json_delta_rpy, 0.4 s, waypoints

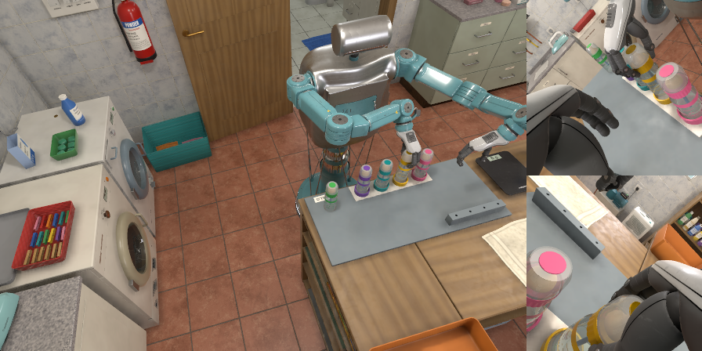R 424 103 1017, -1 0 -100, 100 1 -1, 39, tips 15 19 124, 21 72 125, 4 73 125. L 553 270 1085, 0 -1 -100, 14 99 -1, 70, tips 15 -4 125, 21 -89 125, 5 -89 125. Base. Camera 1172 -623 2063, -64 10 -76, 27 96 -9

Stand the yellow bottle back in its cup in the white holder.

{"right": {"position": {"x": -0.1, "y": 0.2, "z": -22.2}, "grip": 0.25, "thumb": {"thumb_x": 0.8, "thumb_y": 21.9, "thumb_z": -5.0}, "index": {"index_x": -0.7, "index_y": -14.4, "index_z": -3.2}, "middle": {"middle_x": 0.9, "middle_y": -8.3, "middle_z": -2.9}}, "left": {"position": {"x": 0.0, "y": -0.1, "z": 0.1}, "thumb": {"thumb_x": 0.0, "thumb_y": -0.3, "thumb_z": 0.0}, "index": {"index_x": 0.0, "index_y": -0.2, "index_z": 0.0}, "middle": {"middle_x": 0.0, "middle_y": -0.2, "middle_z": 0.0}}, "base": {"forward": 0.0, "left": -0.1, "turn_left": 0.0}}
